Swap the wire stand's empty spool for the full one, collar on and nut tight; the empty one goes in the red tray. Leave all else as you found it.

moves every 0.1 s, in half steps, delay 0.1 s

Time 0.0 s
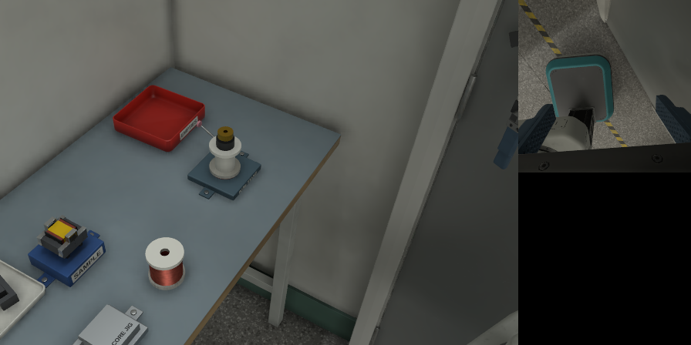C545 R611646411500600501584500555110e605544328

hold
B501500504
B505500513
B511500528
B517500545
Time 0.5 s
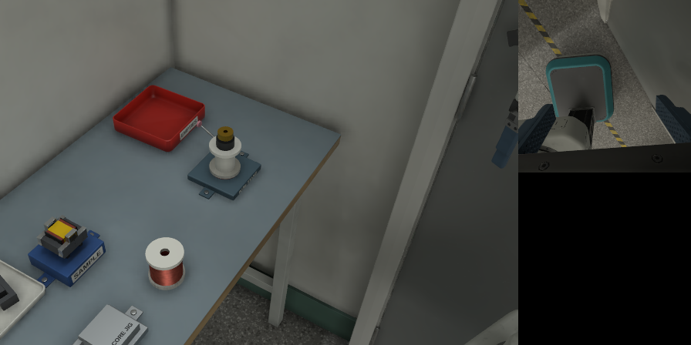C545 R608646412500600501583500556110e603544330

R497500502 B521501561
B525501577
R497500499 B529502589
B532502599
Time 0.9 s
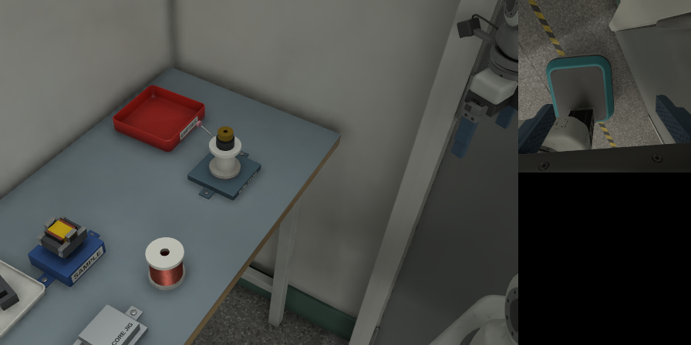C545 R592646418500600501576500565110e598544334

B533503609
R500500500500498500500 B534504615
B533505616
R497500499 B531505609
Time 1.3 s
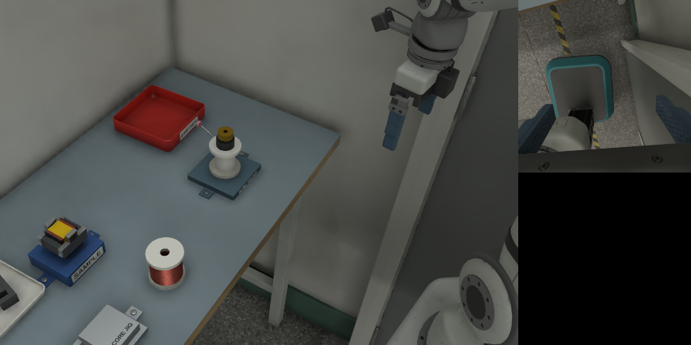C545 R558646422500600501557500582110e583544343

B528506602
B526508586
B520507566
R507500503 B514506551
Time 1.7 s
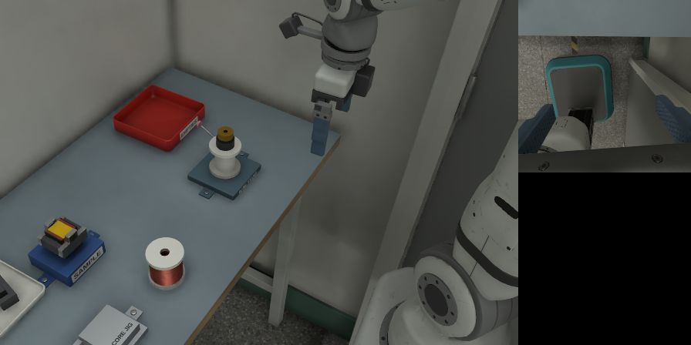C545 R532646418500600501540499592110e574544345

B510510529
R496500498500502500500 B504510512
hold
hold
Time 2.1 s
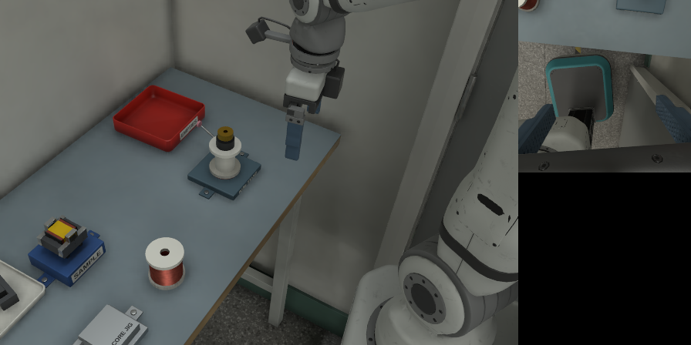C545 R525646417499600500534500594110e570544347

hold
hold
hold
hold
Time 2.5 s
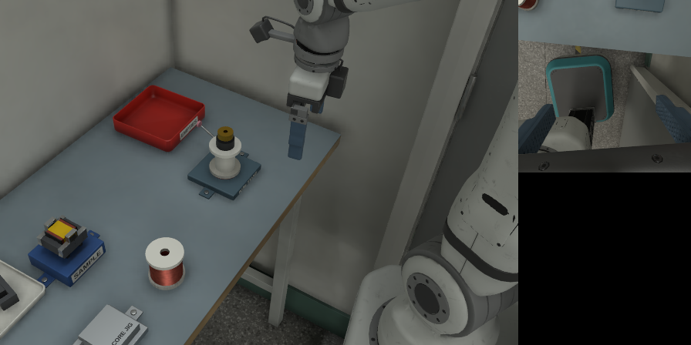C545 R525646417499600500534500594110e570544347

R500500500
hold
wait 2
R487510513500542500460 B500500500
R472520526500582500460
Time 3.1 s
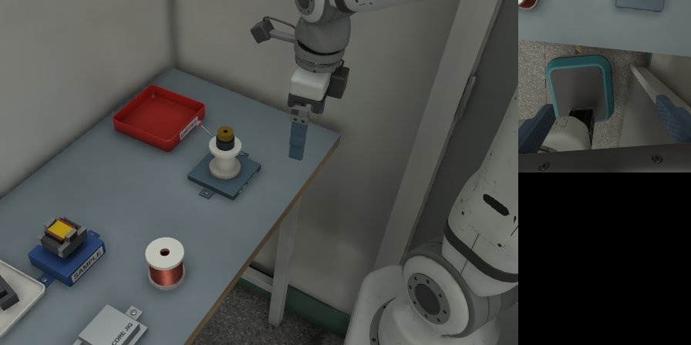C545 R526646417499600500534500594110e571544347

R465524535500602500460
R463524536500606500460
R464526533502610499460
R465526535502610499465
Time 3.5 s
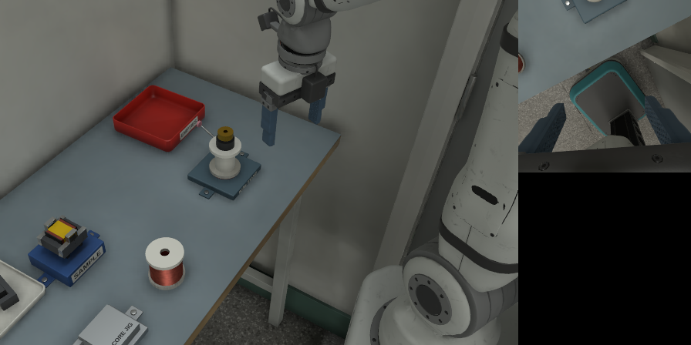C545 R518651424500600500590500544077e563545358

R463526536500608500500
R465524535500608500500
R464524533501608502500
R464524533503608501500
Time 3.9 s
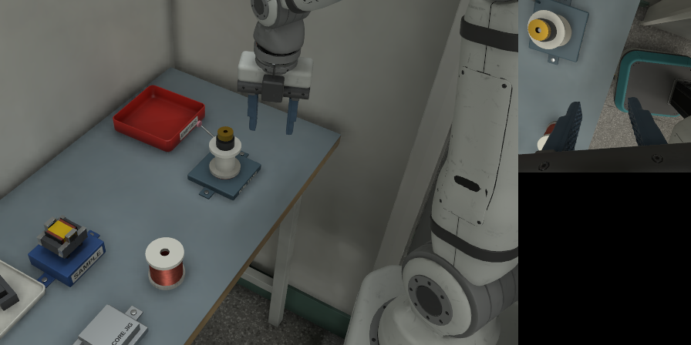C545 R512656430501600500597499477046e557547366

R464526533502610499500
R465526535500610500500
R465526535501608502500
R465524535503608501500
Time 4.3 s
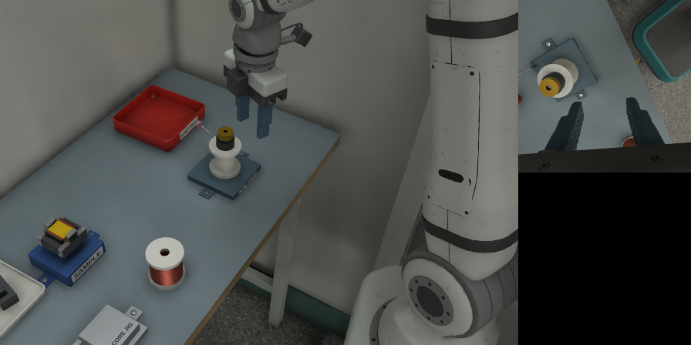C545 R503662439500600500543499410046e548551378

R464524533502608499500
R464526533500608500500
R466524532501604502500
R469522530503594501500
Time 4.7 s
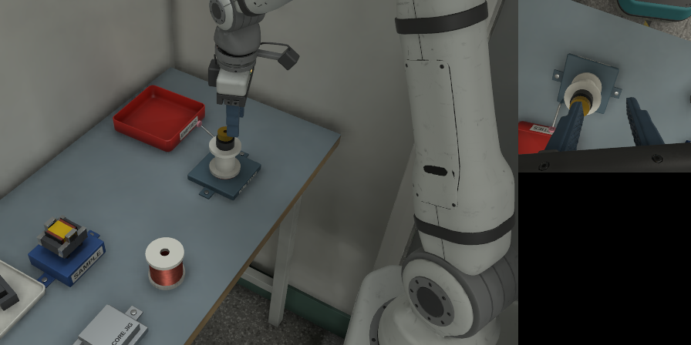C545 R496668446500600499467500406046e541556386

R481512519503560501500
R492504507500524500500
hold
hold
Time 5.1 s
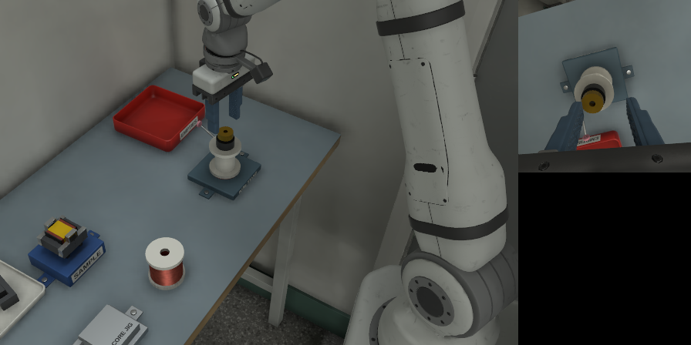C545 R492670449500600500436500423046e539558388

R500512512
R502524522500502500500
R503538528500504500500
R503544524501504502500
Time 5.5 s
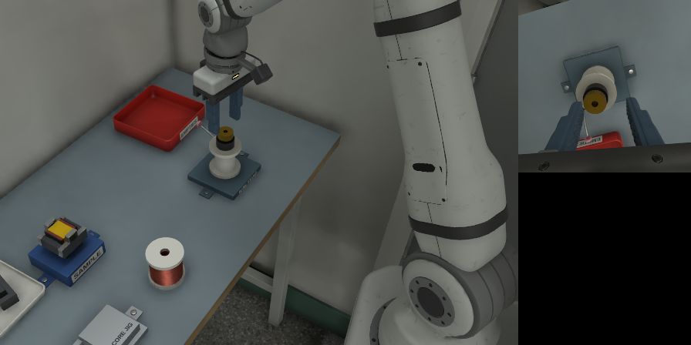C545 R492672451500600500436500424046e538559391

R503538512
R500530504
R500520500
R500514500
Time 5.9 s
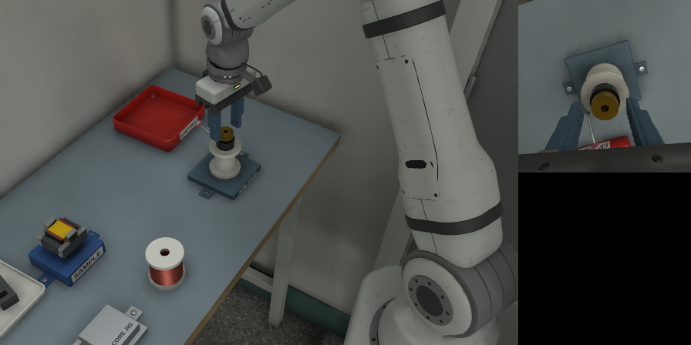C545 R493680455500600500434500425046e535563395

hold
hold
hold
R500500500500500500460
R500500500500502500460
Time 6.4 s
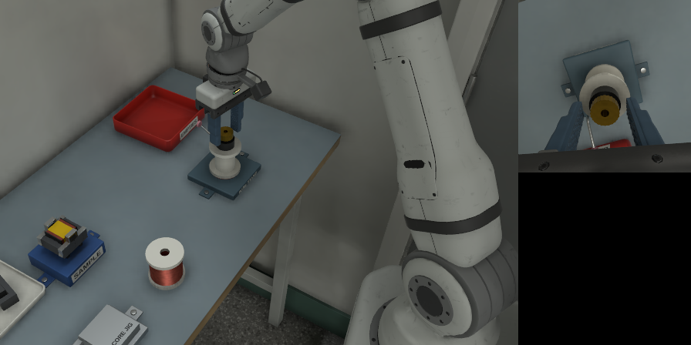C545 R493682455500600500434500425046e535564396

R500500500500502500460
hold
R500500500500498500463
hold
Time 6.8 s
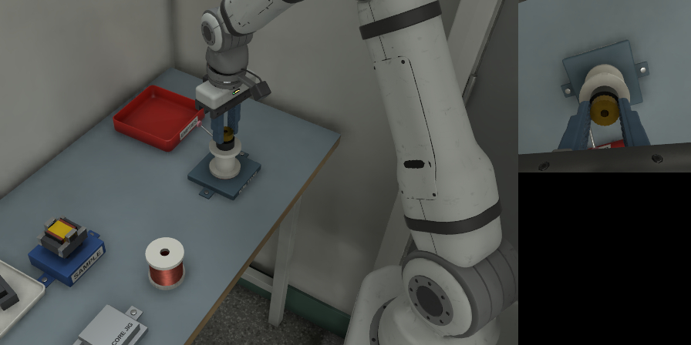C545 R493682455500600500434500425029e535564396

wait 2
R500500500500492500500
R500500500500480500500
R500500500500462500500
R500500500500444500500
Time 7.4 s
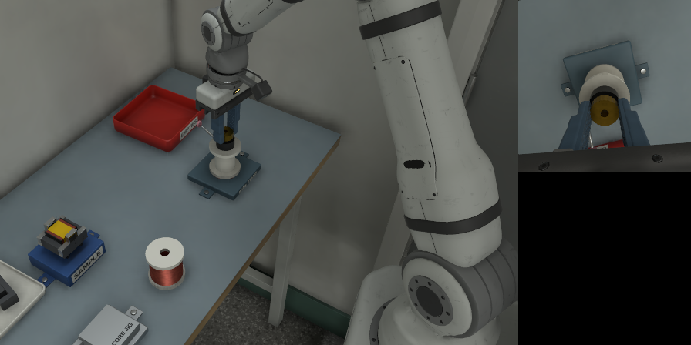C545 R493682455500600500438500422028e535564396

R500500500500424500500
R500500500500406500500
R500500500500396500500
R500500500500392500500
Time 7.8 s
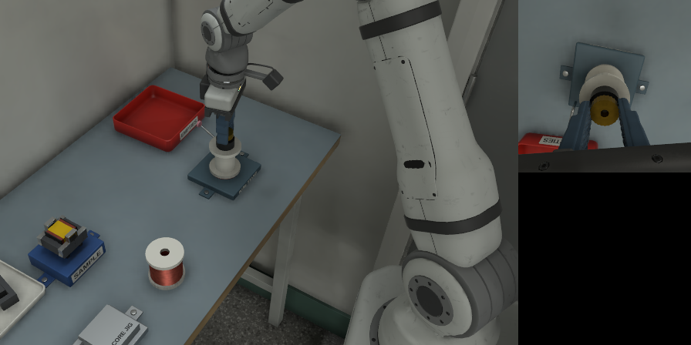C545 R493682455500600500495500400028e535564396

R500500500500392500500
R500500500500392500500
R500500500500392500500
R500500500500392500500
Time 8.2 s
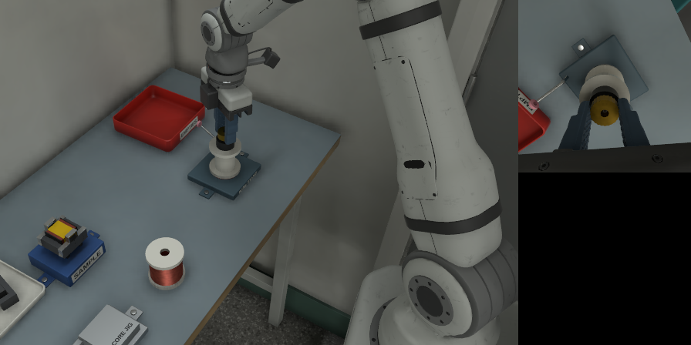C545 R493682455500600500559501419028e535564396

R500500500499392498500
R500500500499392498500
R500500500498392501500
R500500500497392499500
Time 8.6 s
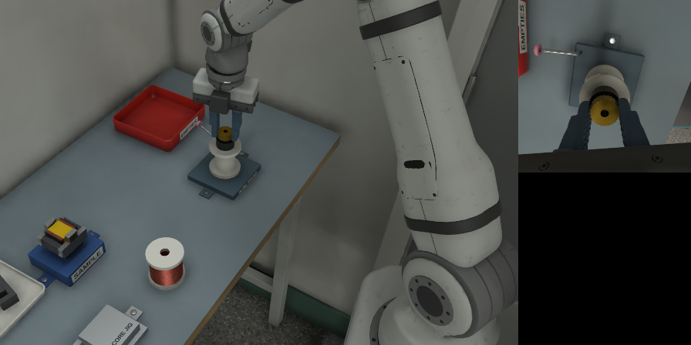C545 R493682455500600501600500494028e535564396

R500500500499392498500
R500500500500394500500
R500500500500394500500
R500500500500392500500
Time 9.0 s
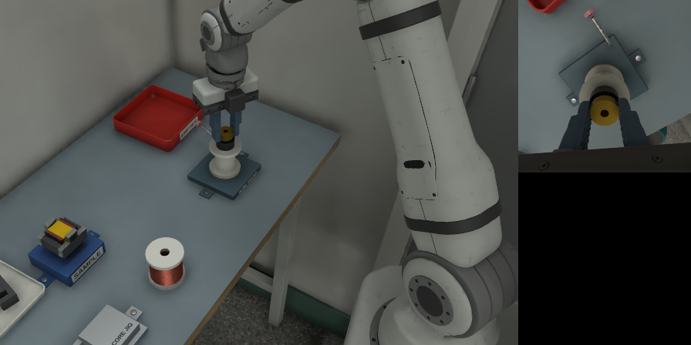C545 R493682455500600500581500558028e535564396

R500500500500392500500
R500500500500392500500
R500498500498392501500
R500498500498392501500
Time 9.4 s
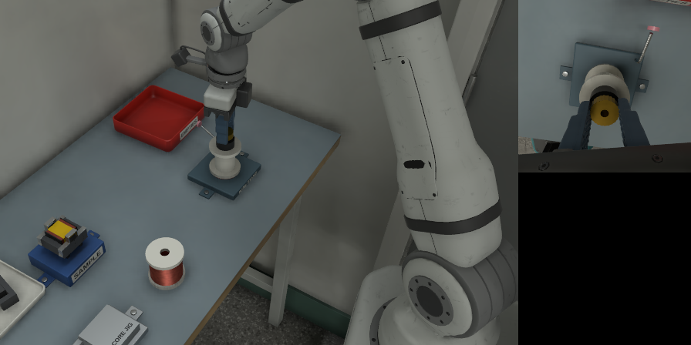C545 R493682455500600500517500599028e535564396

R500500500500392500500
R500500500500392500500
R500500500500392500500
R500500500500392500500
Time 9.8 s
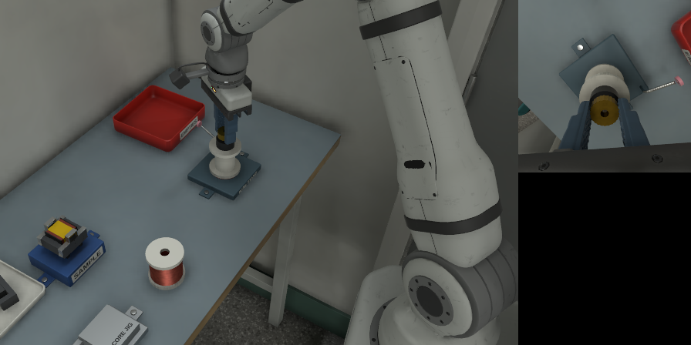C545 R493682455500600500435499576028e535564396

R500500500499392498500
R500500500499392498500
R500500500497392499500
R500498500499392498500
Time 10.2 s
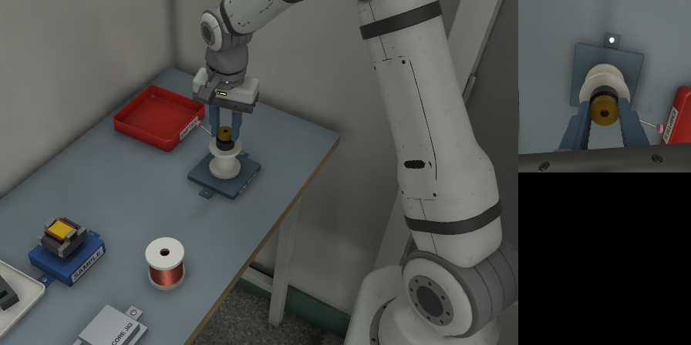C545 R493682455500600501402500517028e535564396

R500500500500416500500
R500500500500458500500
hold
hold
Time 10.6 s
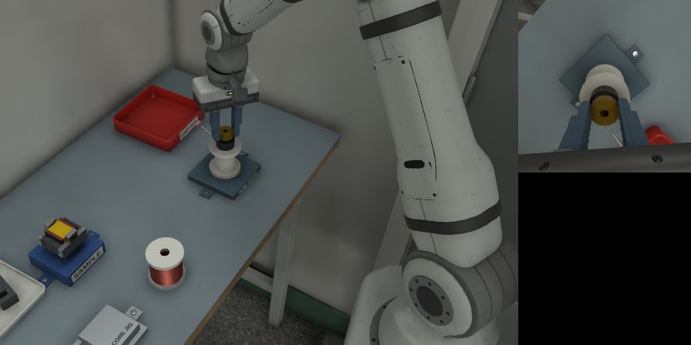C545 R493682455500600500408500461028e535564396

R500500500500500500510
R500500500500500500509
hold
hold
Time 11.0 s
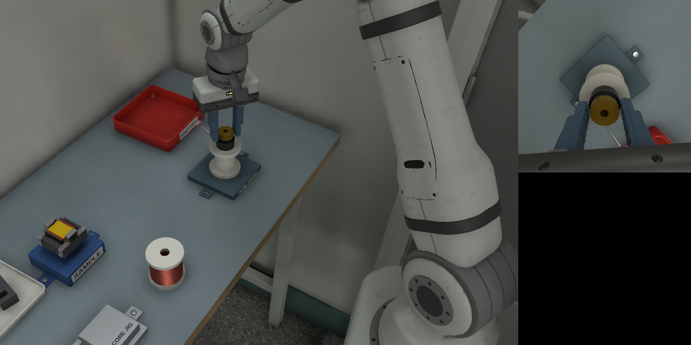C545 R493682455500600500408500461037e535564396

R500498500500508500500
R500498500500546500500
R500500500500588500500
R500500500500610500500
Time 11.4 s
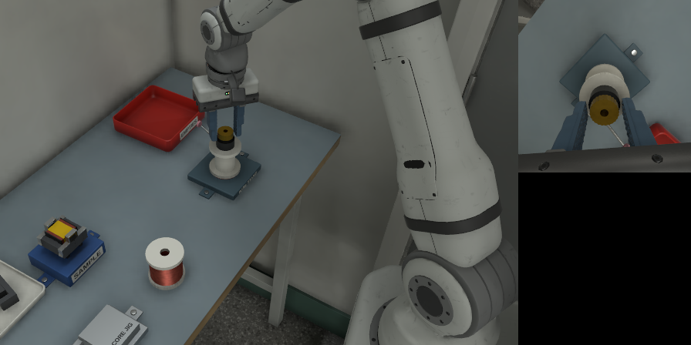C545 R493682455500600500402500482037e535564396

R500500500502614499500
R500500500502616499500
R502500499500616500500
R502500499500614500500
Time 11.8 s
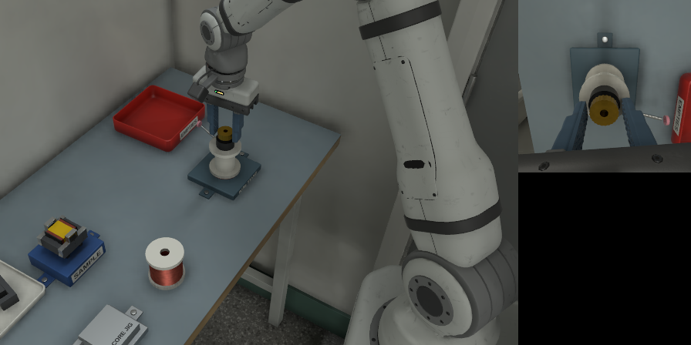C545 R493682455500600500414500552037e535564396

R500500500500614500500
R500500500500616500500
R500500500500616500500
R500500500500614500500
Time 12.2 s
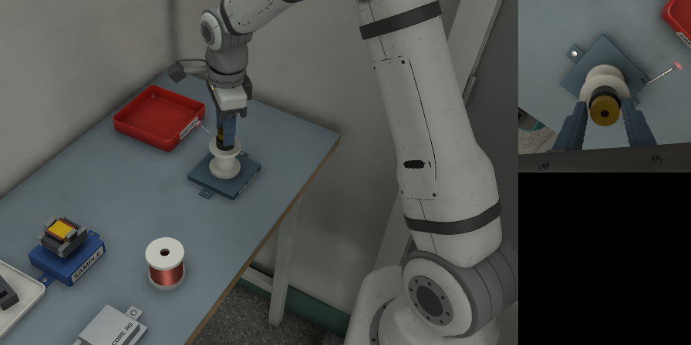C545 R493682455500600500481500598037e535564396

R500498500502614499500
R500500500502616499500
R500500500500616500500
R500500500500614500500
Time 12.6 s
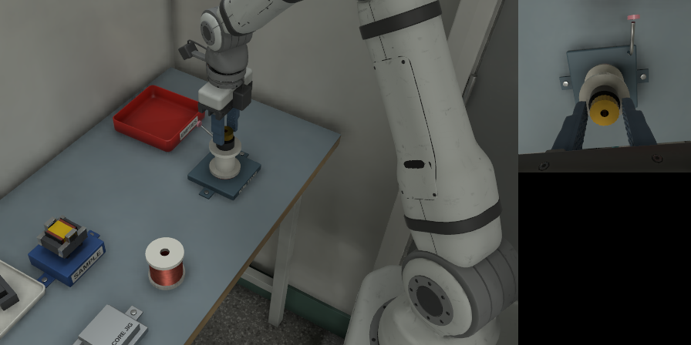C545 R493682455500600501568500573037e535564396

R500498500500614500500
R500500500500616500500
R500500500500616500500
R500500500500614500500
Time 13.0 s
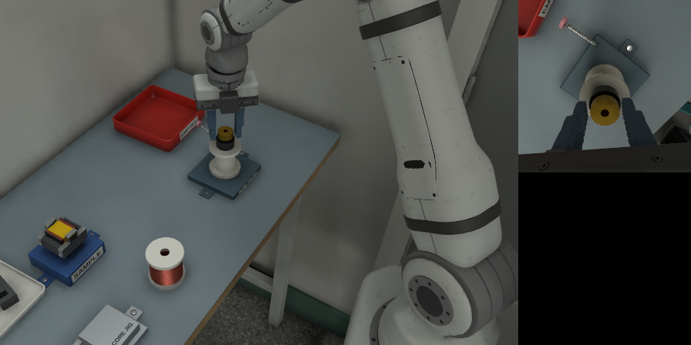C545 R493682455500600500600500499037e535564396

R500498500500614500500
R500500500500616500500
R500500500502616499500
R502500499502614499500
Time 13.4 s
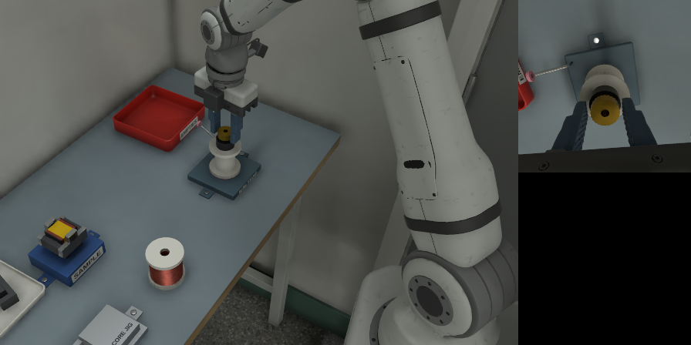C545 R493682455500600500574500433037e535564396

R502498499500614500500
R500500500500616500500
R498500501500616500500
R500500500502614499500
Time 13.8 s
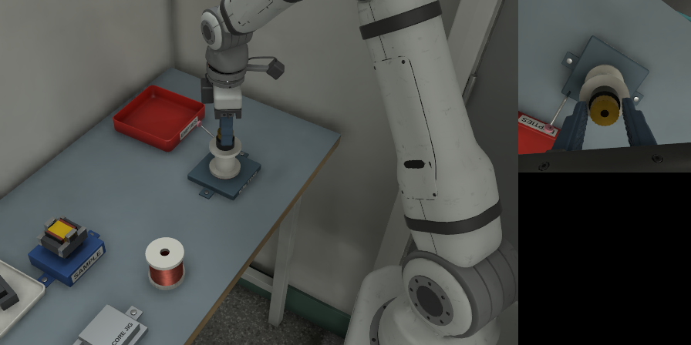C545 R493682455500600500489500401037e535564396

R502500499502606499500
R500500500500568500500
R500500500500528500500
hold
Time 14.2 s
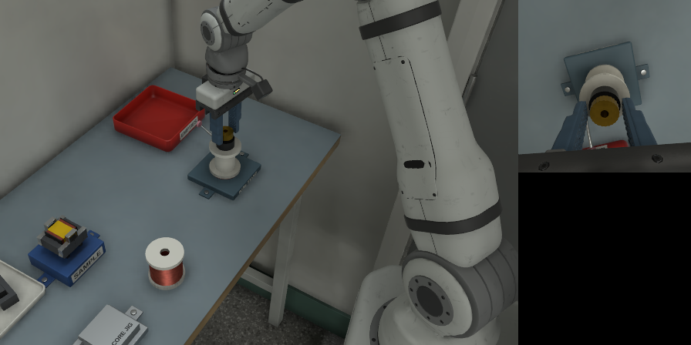C545 R493682455500600500434500425037e535564396

R500498500500500500463
R500498500
R500500500
hold
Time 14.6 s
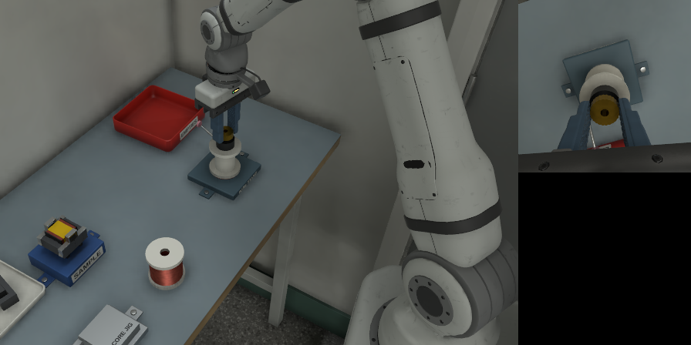C545 R493682455500600500433500426029e535564396

R500500500500492500500
R500500500500452500500
R500500500500410500500
R500500500500390500500
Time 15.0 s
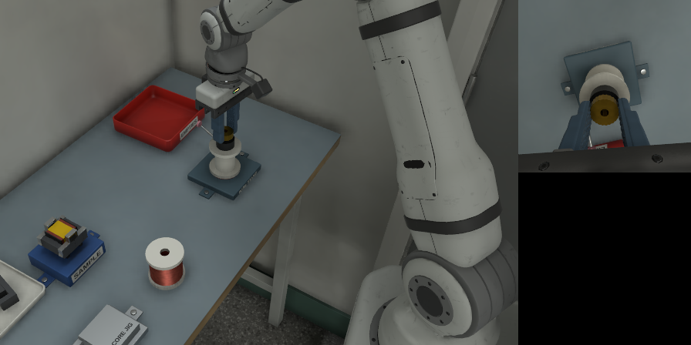C545 R493682455500600500444500417028e535564396

R500500500500386500500
R500500500498384501500
R500500500498384501500
R500500500498386501500
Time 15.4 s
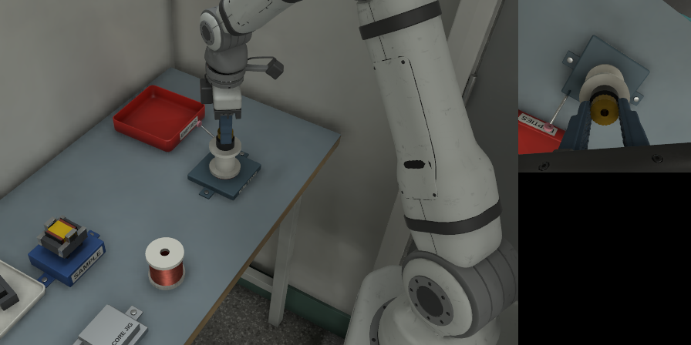C545 R493682455500600500522500402028e535564396

R500500500498386501500
R500500500498384501500
R501500502497384499500
R501500502499384498500
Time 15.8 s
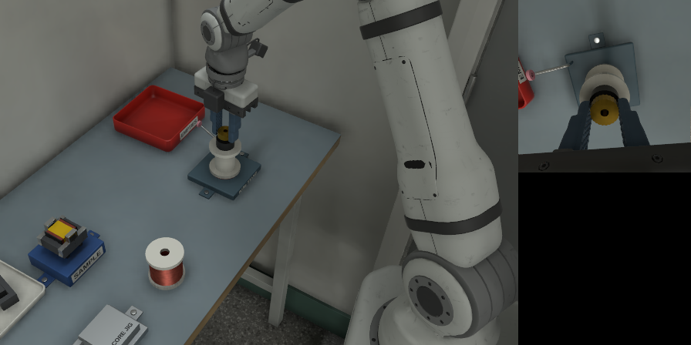C545 R493682454500600500592500460028e535564396

R501500502500384500500
R501500502500384500500
R500500500500386500500
R500500500500386500500
